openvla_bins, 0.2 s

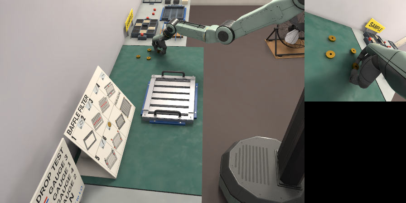R 48 -324 1788, 6 73 68, -60 -52 61, 9, tips 23 35 129, 24 74 131, 8 52 80, -13 49 72. Base. Camera 976, -6 -74 -67

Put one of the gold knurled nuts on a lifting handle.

131 121 112 128 128 128 0 128 128 128 128 128 128 128 128 127 128 129 127 128 128 128
